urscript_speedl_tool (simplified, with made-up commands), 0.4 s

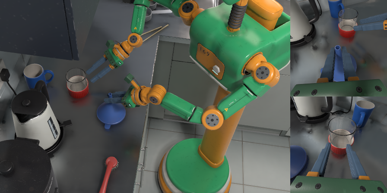R -167 1174 1007, -76 53 -38, -43 3 90, 40. L -87 1147 874, -75 56 34, 41 -1 91, 16. Camera 2071, 3 79 61, 100 -4 0

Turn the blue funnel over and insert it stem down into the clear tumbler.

right: speedl(in_tool([0.013, -0.062, -0.046, 0.27, 0.20, 0.45]), a=5)
right: rq_move(128)
left: speedl(in_tool([0.043, -0.022, -0.041, -0.05, 0.04, -0.38]), a=5)
left: rq_move(255)
